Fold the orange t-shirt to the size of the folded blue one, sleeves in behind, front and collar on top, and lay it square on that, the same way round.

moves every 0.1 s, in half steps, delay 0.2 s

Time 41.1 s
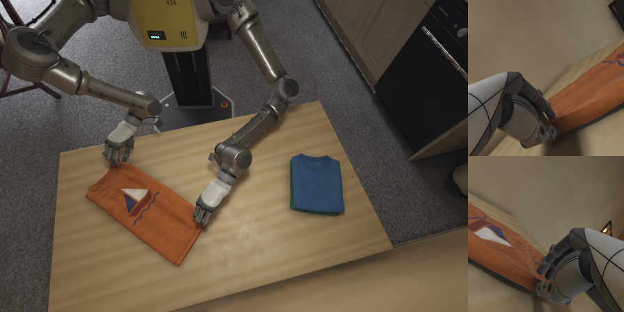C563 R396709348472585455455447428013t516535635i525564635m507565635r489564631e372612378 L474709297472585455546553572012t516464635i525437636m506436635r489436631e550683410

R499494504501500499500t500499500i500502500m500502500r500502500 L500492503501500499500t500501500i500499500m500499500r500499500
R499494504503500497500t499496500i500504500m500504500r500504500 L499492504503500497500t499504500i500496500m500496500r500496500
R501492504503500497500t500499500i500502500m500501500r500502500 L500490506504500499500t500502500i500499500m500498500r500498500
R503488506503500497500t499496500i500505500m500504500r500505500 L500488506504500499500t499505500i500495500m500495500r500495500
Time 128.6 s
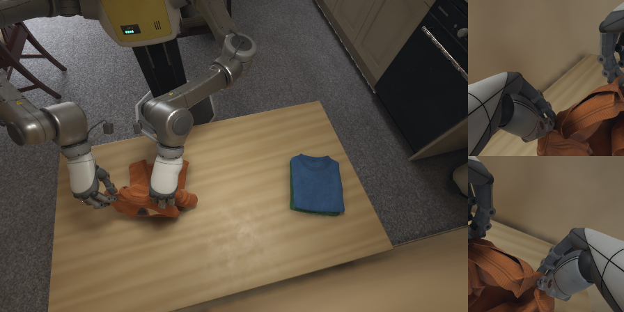C563 R415669303516598493504493400000t518545633i524560635m507562635r489555632e339592381 L451668302484598494507507599000t518451632i525437636m507440636r488445632e504638408

R490498530t501515494 L489500531t501486494 B515503500
R489498531t501515494 L489500531t501486494 B515503500
R487498533t501515494 L489498531t501486494 B516503500
R487496533t501515494 L487498533t501486494 B516502501
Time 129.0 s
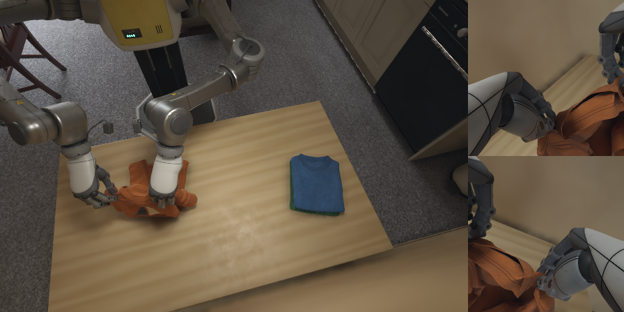C563 R415669303516599494504493400000t518545633i524560635m507562635r489555632e339588378 L451668303484598494507507599000t518451632i525437636m507440636r488445632e511639404

R489498531t501515494 L487498533t501486494 B515502500
R489500531t501515494 L489498531t501486494 B515503500
R486498531t501515494 L489496531t501486494 B515503500
R489496528t501515494 L490498527t501486494 B514502500
